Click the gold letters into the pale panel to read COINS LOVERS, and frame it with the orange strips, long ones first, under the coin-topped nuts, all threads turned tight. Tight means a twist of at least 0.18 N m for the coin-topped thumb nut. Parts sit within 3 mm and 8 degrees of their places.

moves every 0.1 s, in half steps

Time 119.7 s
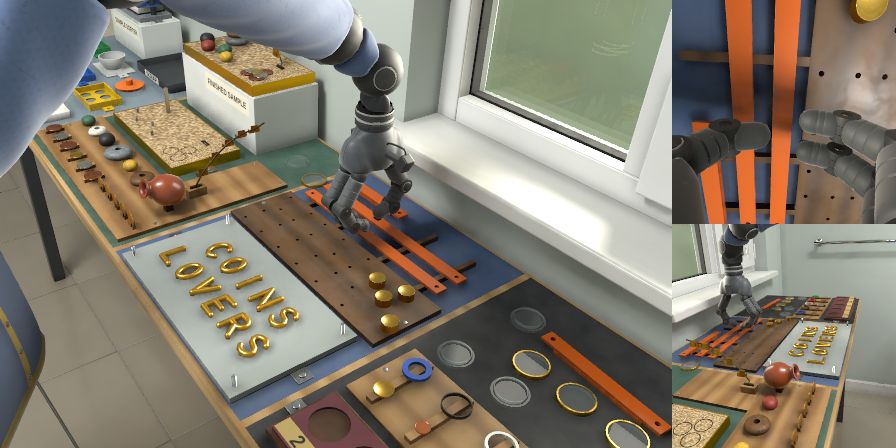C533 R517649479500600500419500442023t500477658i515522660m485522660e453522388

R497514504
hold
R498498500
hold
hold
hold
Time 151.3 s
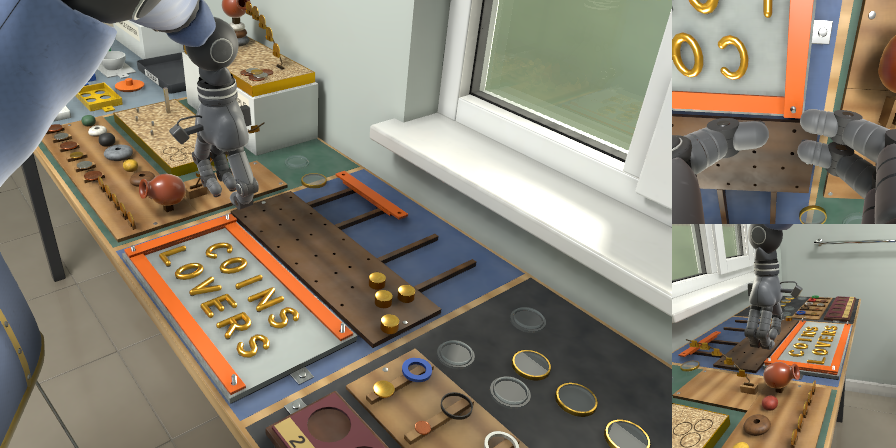C533 R461641487504600502443500582026t500475659i515523660m485524660e456521377

R594498542506504491500e508514526
R594500542506504491500e510516528
R594500542508502491500e510518528
R594500542508502491500e512518528
R592500542506502491500
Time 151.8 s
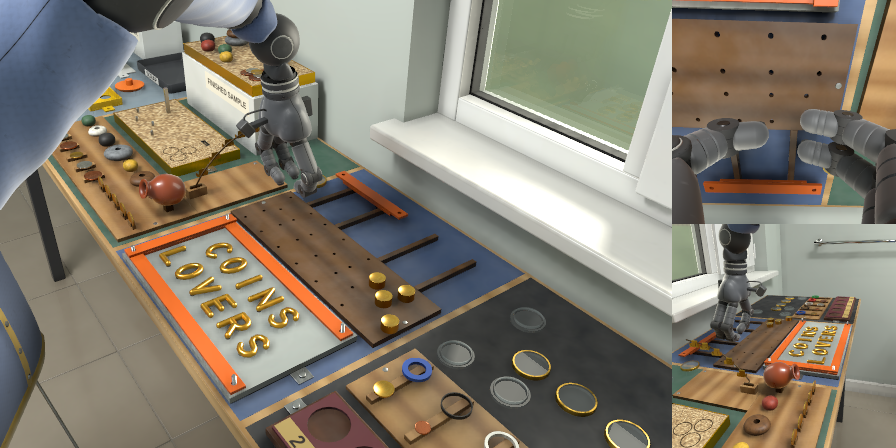C533 R487641498510599507445500583026t500475659i515523660m485524660e458524384

R594498542508504489500
R592500542508504489500
R593500540508502491500e512526536
R589500541508502491500e510526538
R577506535506502491500e513528533
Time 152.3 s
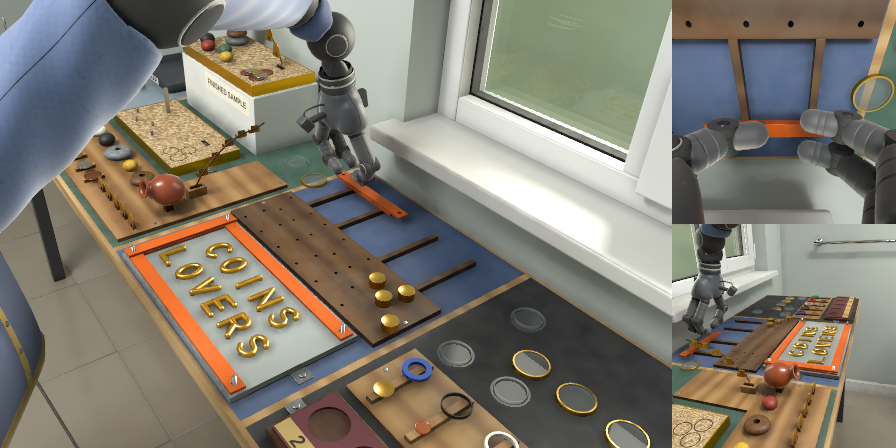C533 R512641509517598513447498585026t500475659i515523660m485524660e461531394

R561514526505502493500e516530527
R534522518
R513522508
R502514500
R498504500
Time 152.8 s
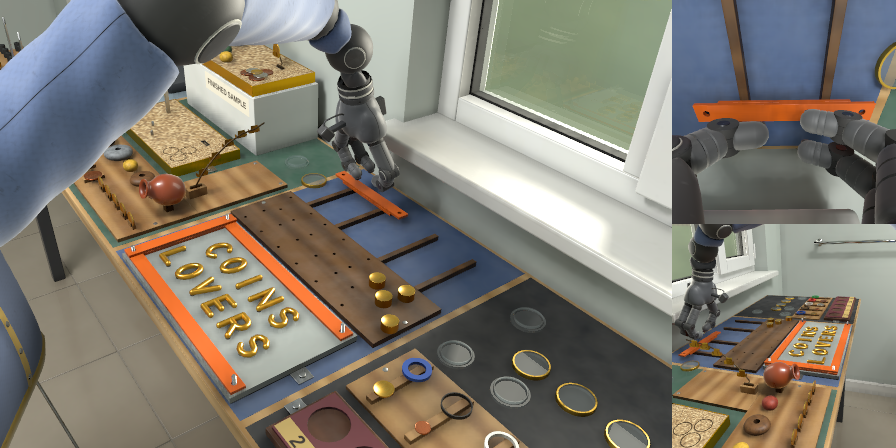C533 R519646512519597514447498585026t500475659i515523660m485524660e463536398

R496498499500500498500
hold
R498498500i500501500
Rt500488507i500512507m500512507
Rt500457514i500543515m500542515
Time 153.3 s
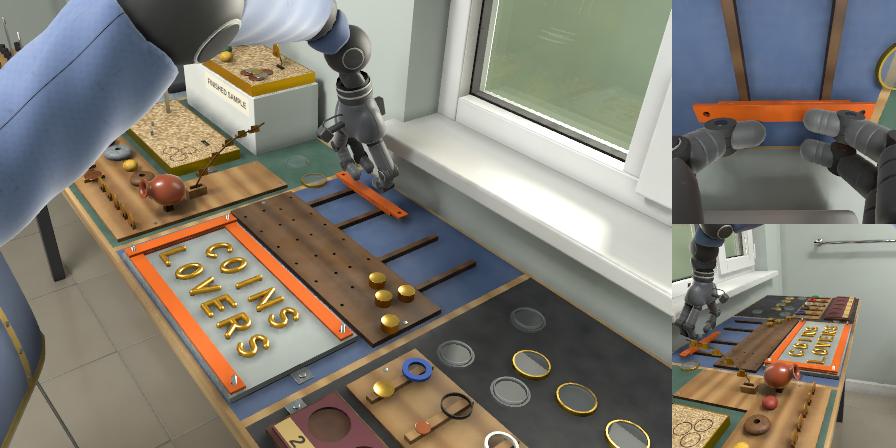C533 R519646512520597514447498585041t500467664i515531665m485531665e463536397

Rt500432507i500568509m500567509
Rt500423489i500574493m500574493
Rm500550487
Rt500474487i500529487m500529487
hold
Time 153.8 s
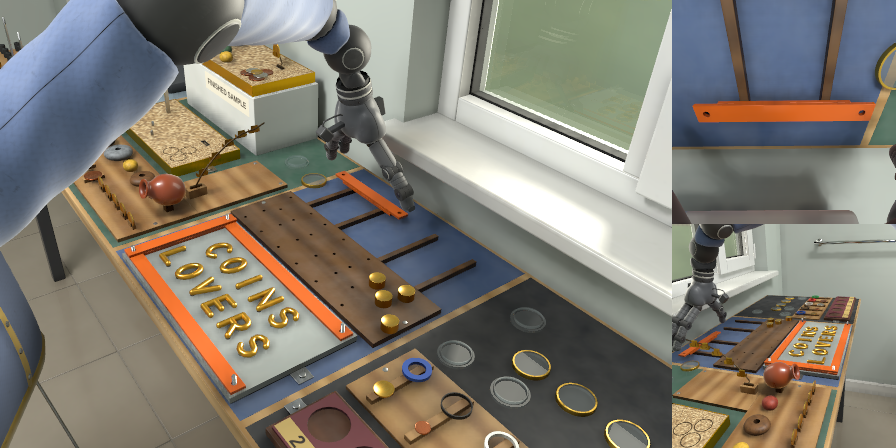C533 R519646512520597514447498585152t500383658i515615662m485615662e463536397

hold
R502508502t500504504i500496502m500496502
R504520503t500503502i500498501m500498501
R506526503500502500500t500503503i500498501m500497502
R505524505t500502501
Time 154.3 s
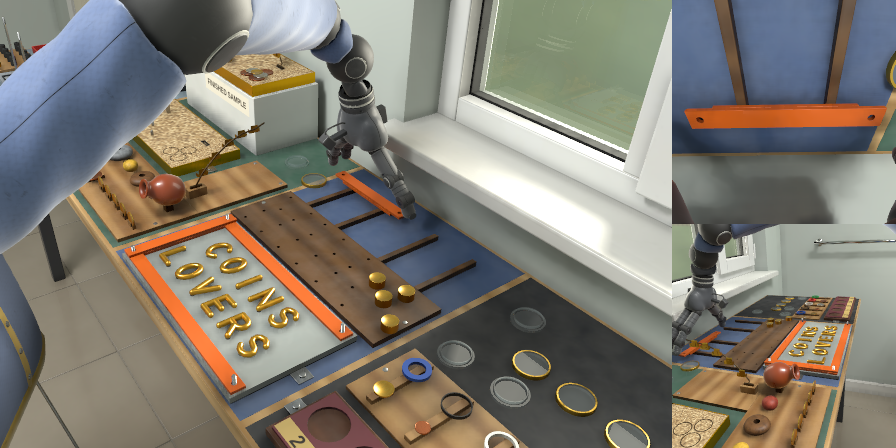C533 R520650513520597514448498585152t500385660i515615662m485614662e465538398

R503520505t500504503i500497502m500496502
R500516502t500501500i500500499m500500499
R498508502t500502501i500498501m500499501
Rt500499500i500499500m500501500
Ri500499501m500498501
Rt500502502i500497503m500495503
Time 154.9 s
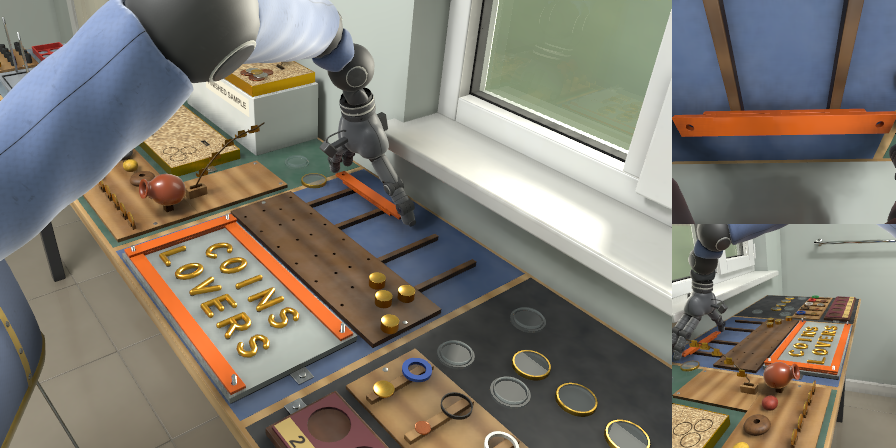C533 R520654513520597514448498585152t500386661i515613663m485611664e466541399

Rt500500501i500499500m500500499
Rt500499500i500500499
Rt500499499m500503498
R498496498
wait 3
Rt500504503i500498502
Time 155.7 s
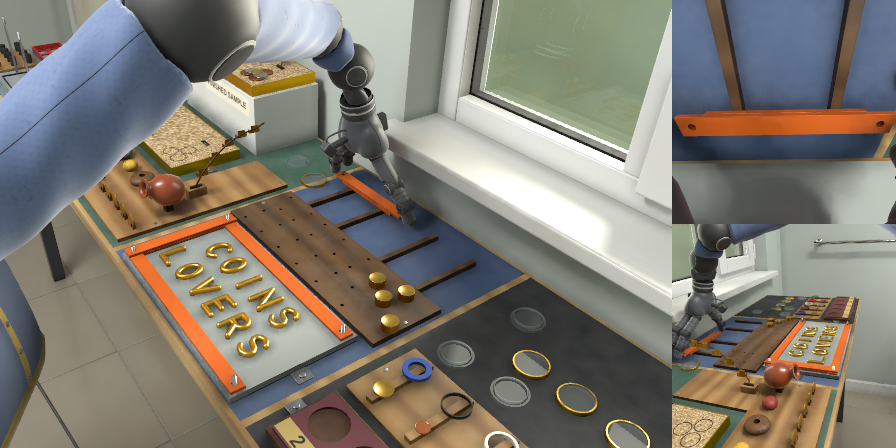C533 R521653513520597514448498585152t500386661i515611664m485612663e466540399

Rt500507506i500493504
Rt500508506
Rt500508506i500493504
Rt500508505i500494503
Rt500508505
Rt500508505
Rt500508505i500493504
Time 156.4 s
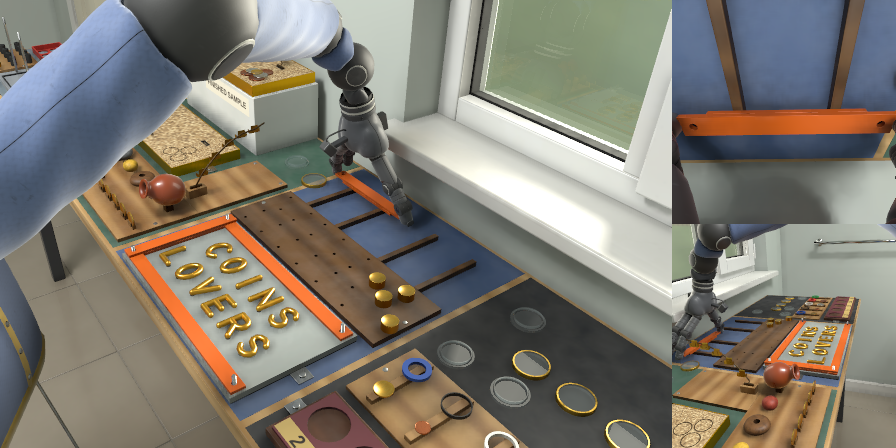C533 R521653513520597514448498585152t500395668i515607666m485612663e466540399

hold
Rt500507504
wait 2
R498490502
R498478502
R498470500
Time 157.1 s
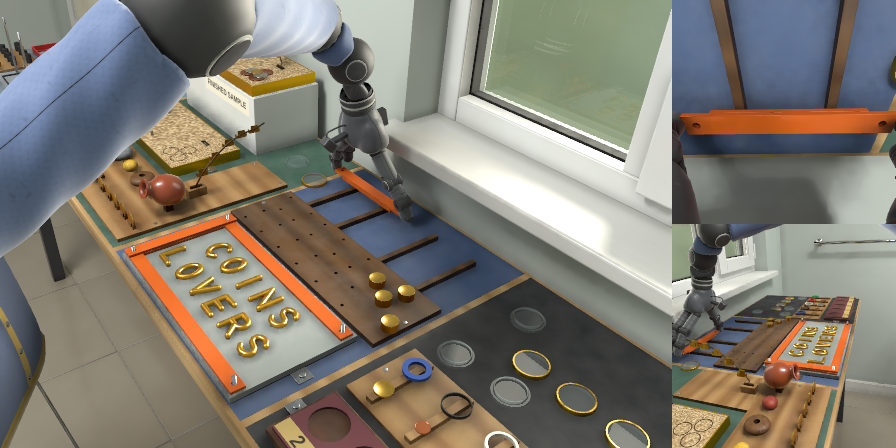C533 R521650513520597514448498585152t500396670i515608666m485612663e466539399

R497468495500498500500e491484494
R493466481500492500500e489476480
R486464459498482502500
R475476429495470503500
R469490406495460503500
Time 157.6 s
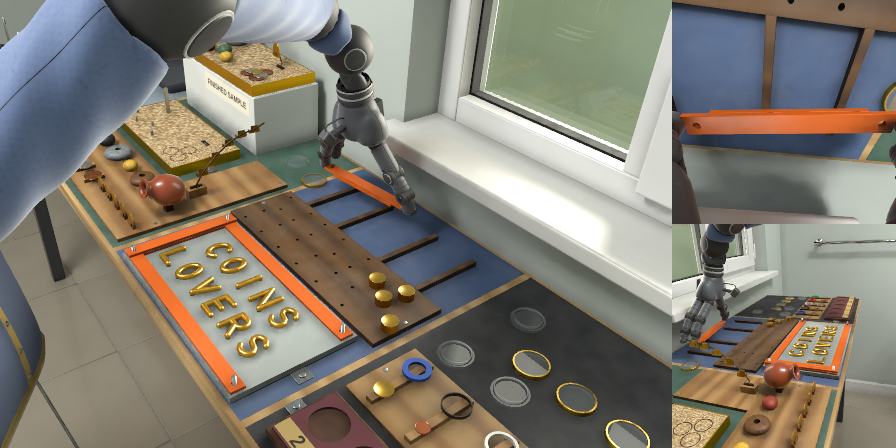C533 R517644502517597515434500575152t500396670i515608666m485612663e463532390

R467496393495456503500e501468395
R465496393495456503500e494468400
R465496395495456503500e490474401
R465498393495456505500e490480403
R465500393497454506500e488482403
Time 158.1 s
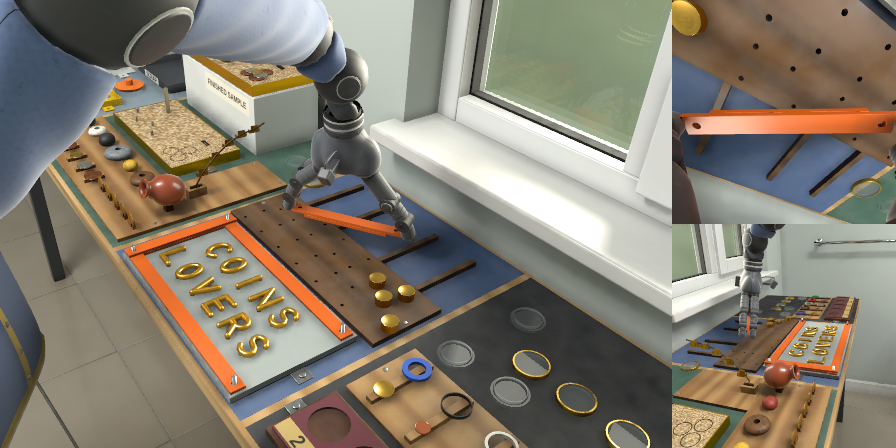C533 R509643476509598517411500545152t500396670i515608666m485612663e461523361

R465498395497454504500e483482404
R465498395497456504500e479486407
R465498395499456504500e475488407
R465498395499454504500e474490409
R467498395500454502500e470492410
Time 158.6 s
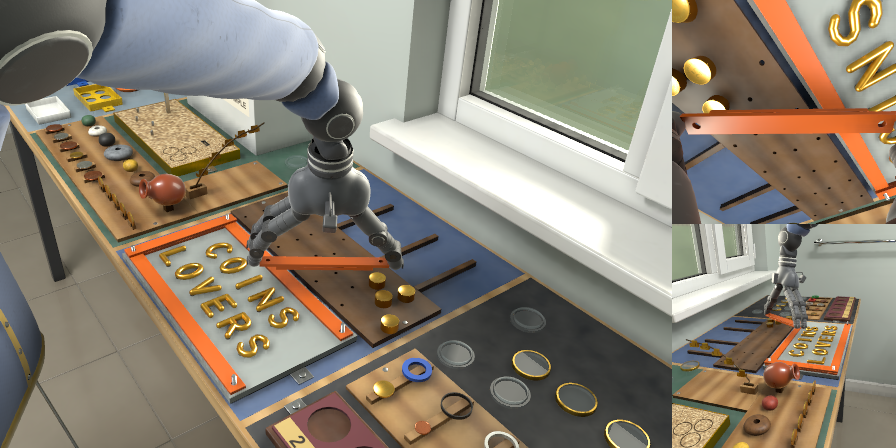C533 R498643444498598519400498500152t500397670i515608666m485612663e454519334

R466498397502456502500e468494412
R465498395501456504500e467500407
R467498395504456503500e481522395
R468500399504456503500e485530396
R470502410504462503500e491538405
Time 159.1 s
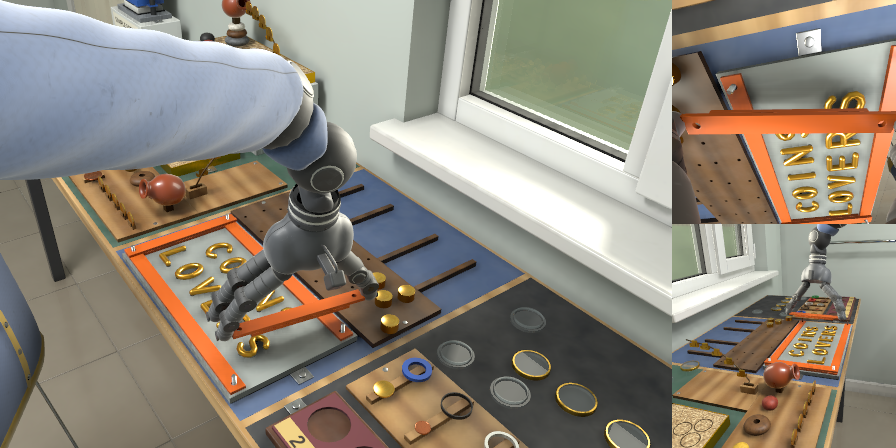C533 R489644416489597520409498459152t500397670i515608666m485612663e446521306

R475504427502470502500e494534424
R483512455500480502500
R491516480500490502500
R497512495
R500504500498500500500
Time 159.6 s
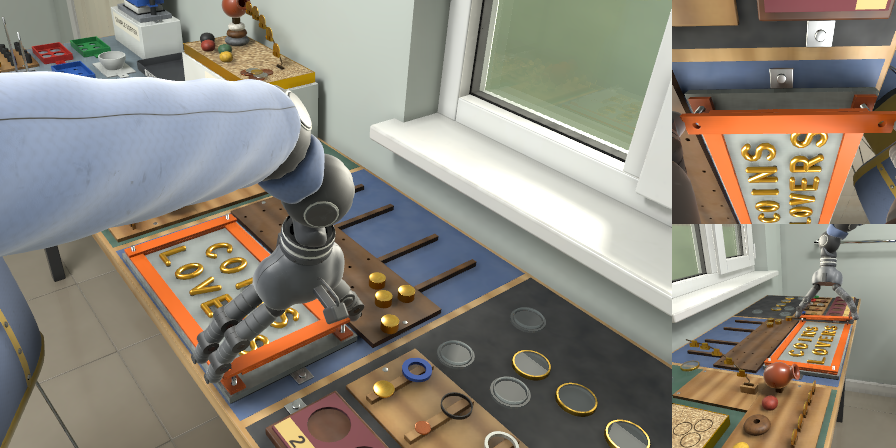C533 R486647407485597520415498448152t500397670i515608666m485612663e445527295

hold
hold
hold
R502498502
R508500503502502498500
R506504503
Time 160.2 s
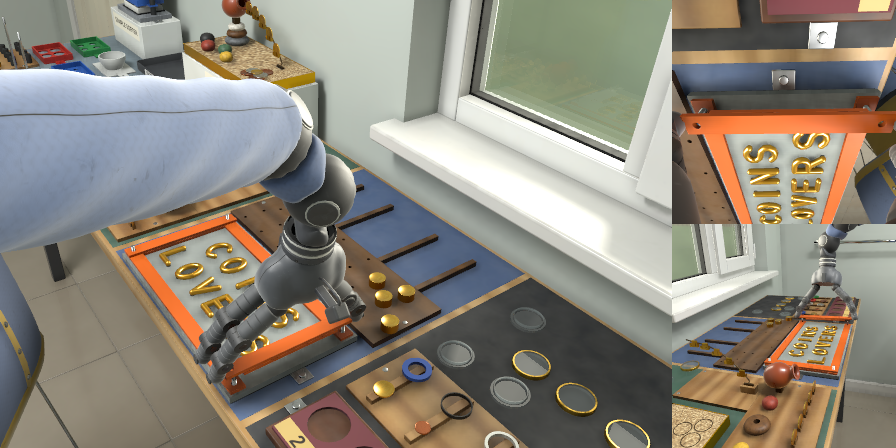C533 R487647407486597520414499448152t500397670i515608666m485612663e446527295

R502508502
R500508502500500498500
R500508502
R498508502
R498510502
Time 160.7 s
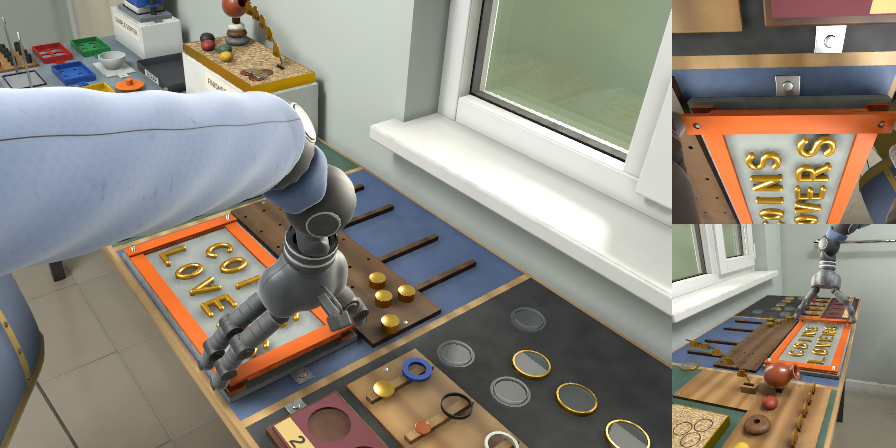C533 R488650407487597521414500449152t500397670i515608666m485612663e447528295

R498510502
R498508502
R498504502
hold
hold
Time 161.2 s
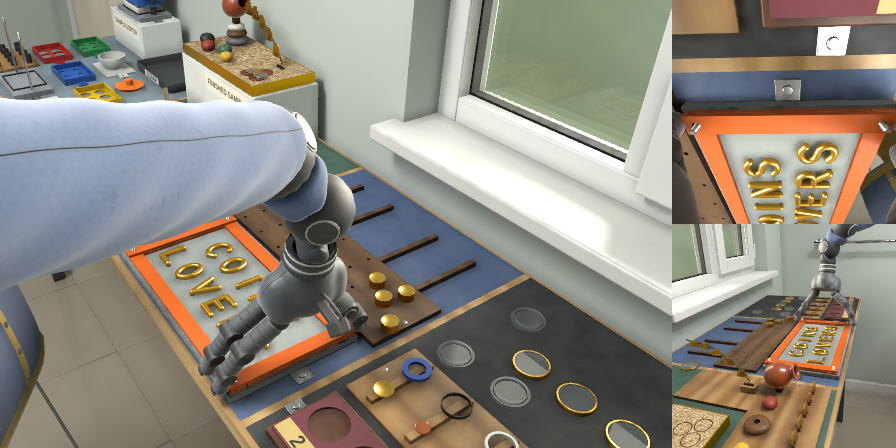C533 R488652407487597521414500449152t500396670i515608666m485612663e448529295

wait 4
Rt500504502i500494503
Rt500501501i500498501
Rt500499499i500501499m500501499
Rt500498498i500502498m500503498
Rt500497497i500504498m500505497
Rt500495496i500505498m500506497
Rt500490492i500505497
Ri500501500m500501500
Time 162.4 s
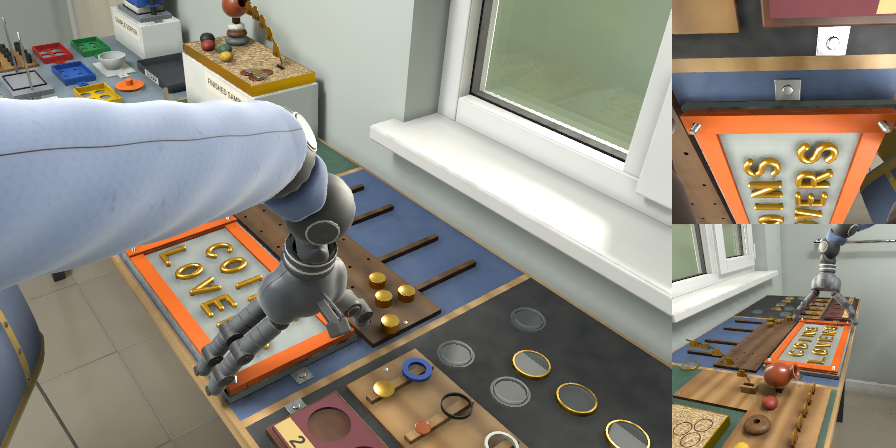C533 R488652407487597521414500449152t500388663i515615662m485618660e448529295

R498496502t500495496i500499500m500496502
R497484504
R497470504
R498458502e480484499
R498454502e478482498
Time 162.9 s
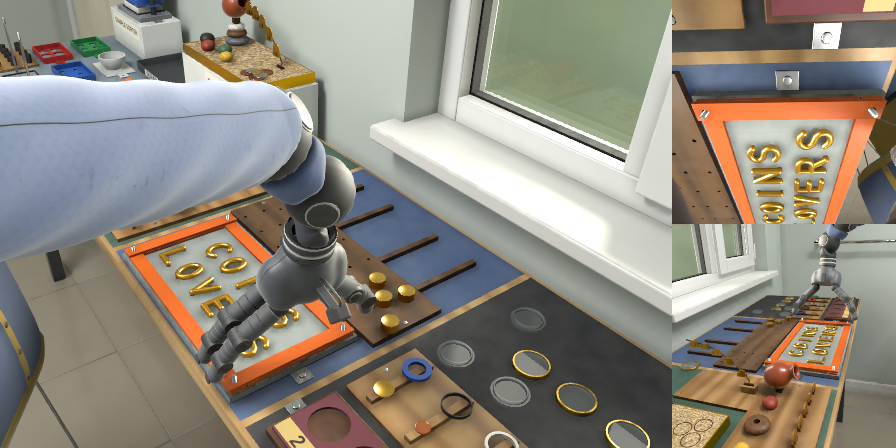C533 R488646407487597521414500449152t500385660i515613663m485614663e445527295

R500460502e482488497
R500472502e490494498
R500484502
hold
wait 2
Rt500501501i500500501m500499501
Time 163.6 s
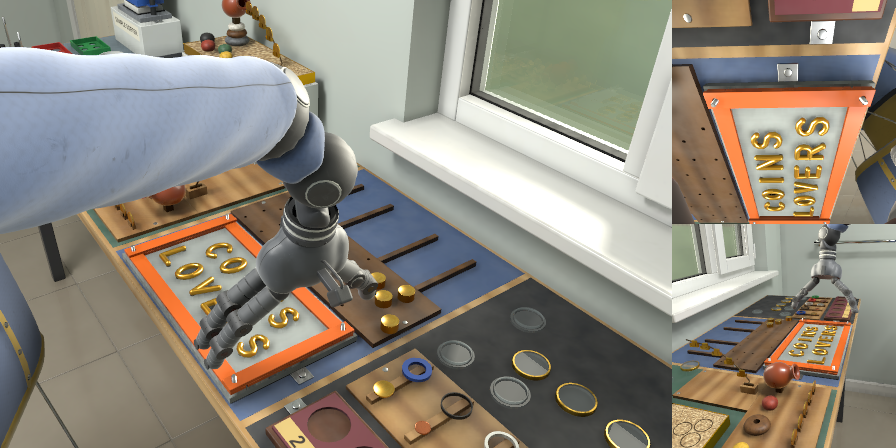C533 R488641407487597521414500449152t500385660i515613663m485614663e442525295

Rt500507506i500494505m500493506
Rt500515512i500485511m500485511
Rt500520513i500480513m500480513
Rt500516510i500483510m500483510
R498498502
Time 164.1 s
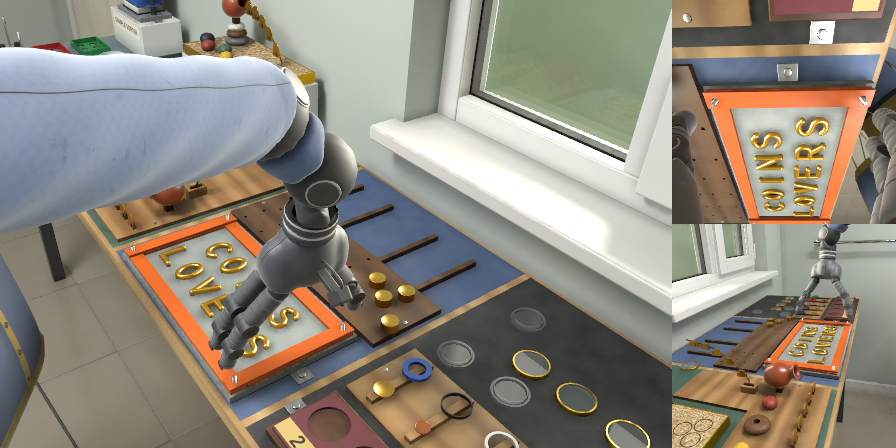C533 R488641407487597521414500449152t500406675i515593677m485593677e442525295

hold
hold
R499498504500498500500t500501500i500498500m500498500
R510498512500490498500t500509500i500490500m500490500
R525498522499478494500t500512500i500487500m500487500
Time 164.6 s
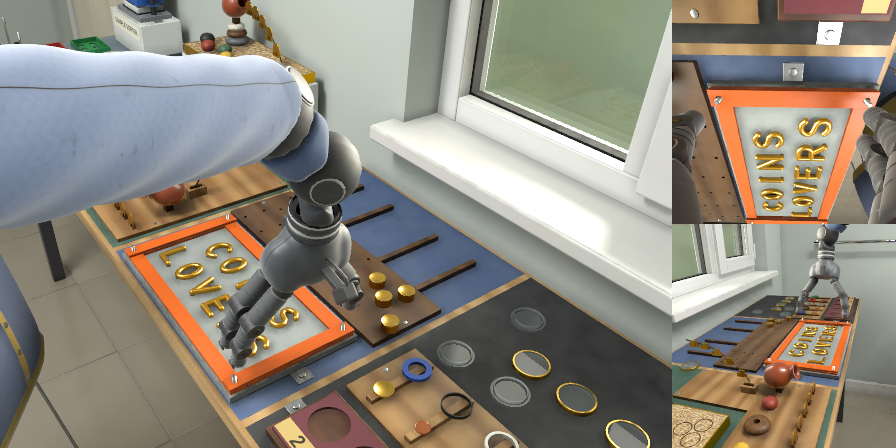C533 R489641408487597521416500446152t500411677i515587678m485587678e443525296

R543498535498462488500t500511500i500488500m500488500
R559498548497448483500t500509500i500488500m500488500
R571498558495438483500t500507500i500488500m500488500e541490596
R577498563495432481500t500506500i500488500m500488500
R579500564495430483500t500506499i500488500m500488500
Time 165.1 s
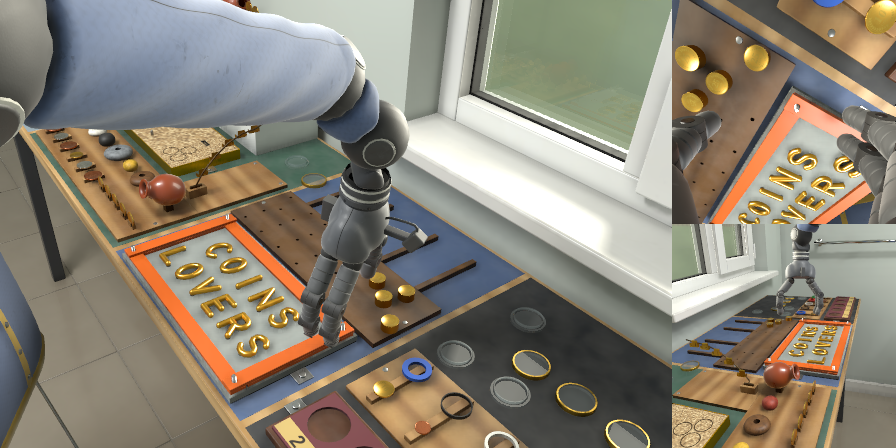C533 R508641423492599511459507409114t500427677i515564678m485564678e451520320

R581498564493428483500t500507499i500488500m500488500e524488624
R580498566492428485500t500508500i500488500m500488500e529502618
R577502561492432487500t500509500i500488500m500488500e531514608
R563516551492444489500t500510500i500488494m500488494e535524585
R545528536493460491500t500510500i500488489m500488489
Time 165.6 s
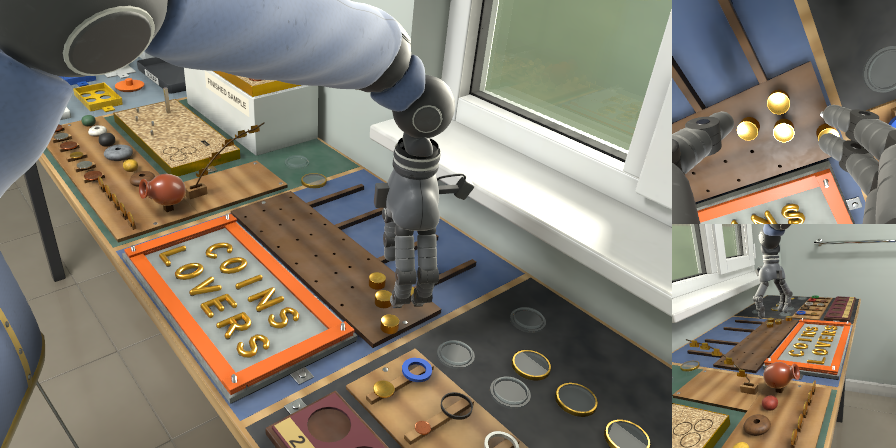C533 R528644438498600501518502402081t500441677i515544675m485544675e458521350

R523530520497478495500t500510500i500487483m500487483
R507526507t500509500i500489488m500489488
R500512502t500512493i500489494m500489494
Rt500512487i500491498m500491498
R498498502500500498500t500512484i500494499m500494499
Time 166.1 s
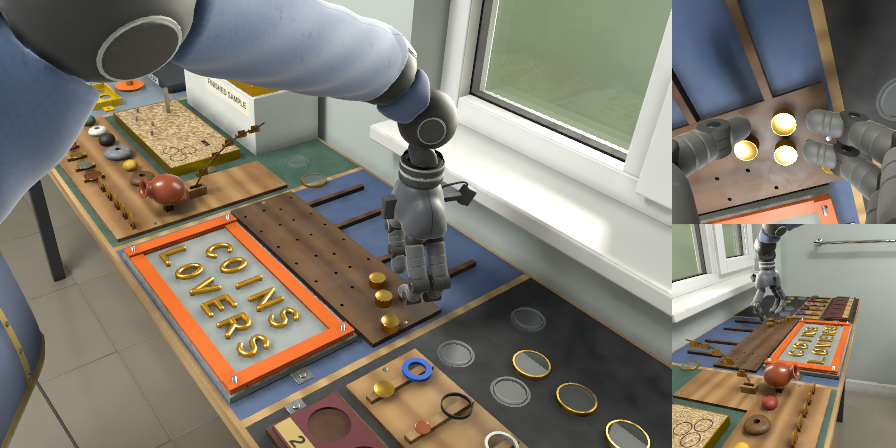C533 R530649439500600500524501403045t500460667i515527660m485527660e461523355

R498498502t500511489
Rt500509494i500499500
Rt500507498
R498498502t500506500
R497508504t500496502i500498499m500498499
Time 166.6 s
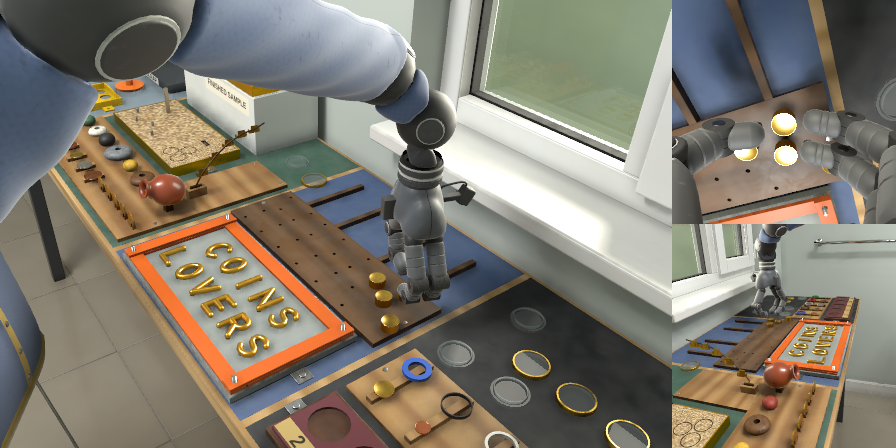C533 R530649439500600501524501403031t500472659i515525660m485525660e461523355

R495520505t500502500i500499500m500499500
R495526503500498500500
R498524502i500501500
R498512502i500501500
R498502502
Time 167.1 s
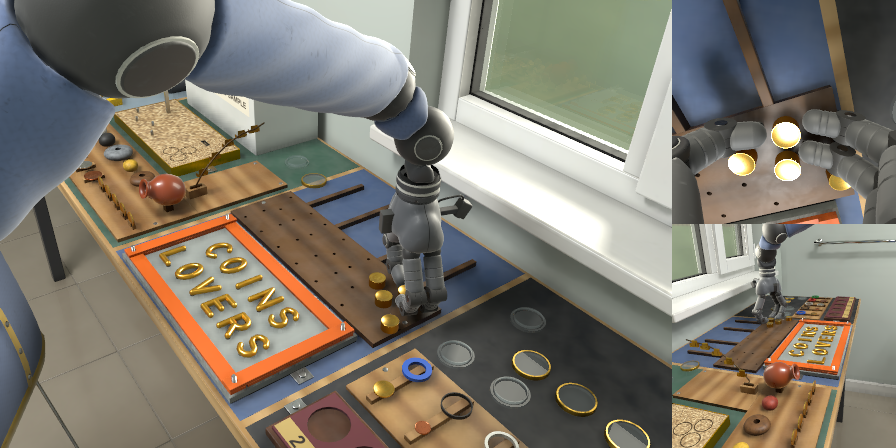C533 R529655440500600501525501403029t500473658i515525660m485525660e464526355

hold
hold
Rt500505500i500495500m500495500
hold
Rm500495500
Rt500503500i500495500m500495500
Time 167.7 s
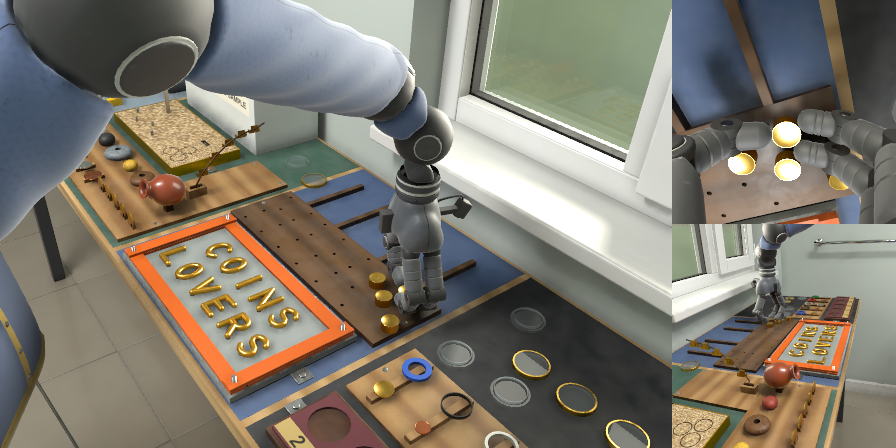C533 R529655440500600501525501403020t500478658i515520660m485520660e464526355

Ri500495500m500495500
Rt500498500i500495500m500499500
Rt500502498i500499499m500498499
Rt500507496i500497497m500495497
Rt500508496i500496497
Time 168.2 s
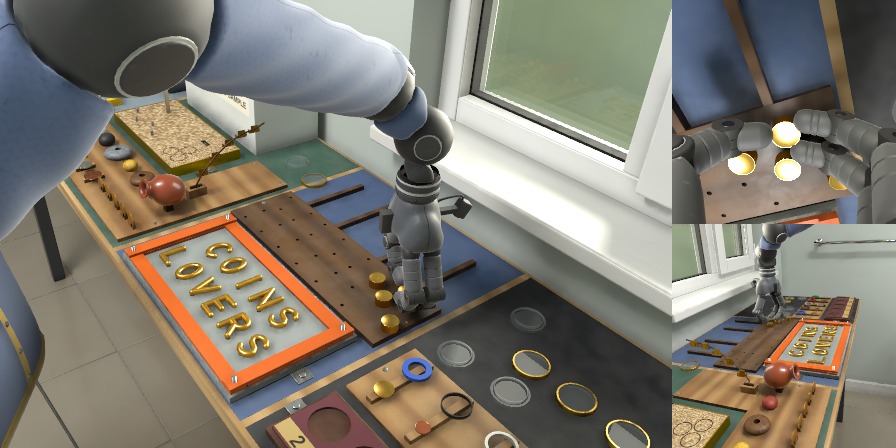C533 R529655440500600501525501403015t500480657i515517659m485517660e464526355

Rt500506497i500496498
R498490502t500507498i500495499m500494498
R498476502i500494498m500493497
R492460497500496500500
R480446487500484500500t500507497i500493497m500492497
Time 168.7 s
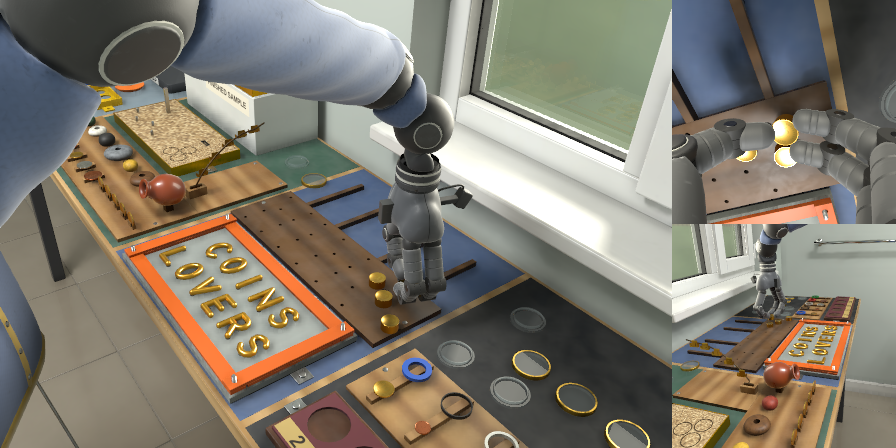C533 R528649439500600501528501404013t500481658i515517660m485516660e461524354

R460450469500466500500e468470462
R441468452500446500500t500508496e470476438
R429488440500436500500t500509495i500493497e469478430
R427496439500434500500t500510494i500492496m500492496e476490423
R430500446498436502500e481494430
